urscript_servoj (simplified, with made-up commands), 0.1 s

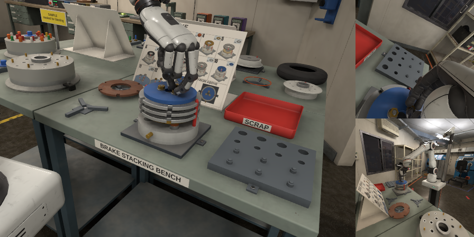R joints 9 13 110 -63 83 96, 517 -207 1037, 1 -1 -100, -34 -94 0, 4, tips 21 56 174, 33 78 176, 8 85 178, -14 57 89, -30 56 80. Torso joints 562. Base. Camera -93 -377 1264, 86 22 -46, 28 -96 7
servoj([0.1523, 0.2331, 1.9122, -1.1001, 1.4500, 1.6693])
rq_move(248)
set_thumb([0.021, 0.056, 0.174])
set_index([0.033, 0.078, 0.176])
set_middle([0.008, 0.085, 0.178])
set_ring([-0.014, 0.057, 0.089])
set_little([-0.030, 0.056, 0.080])
set_torso([0.562])
set_base([0.000, 0.000, 0.0000])

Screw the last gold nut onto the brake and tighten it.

servoj([0.1889, 0.4040, 1.6797, -1.0706, 1.8056, 1.7962])
rq_move(255)
set_thumb([0.024, 0.075, 0.168])
set_index([0.032, 0.071, 0.173])
set_middle([0.008, 0.070, 0.171])
set_ring([-0.014, 0.058, 0.085])
set_little([-0.030, 0.057, 0.077])
set_base([0.000, 0.000, -0.0001])
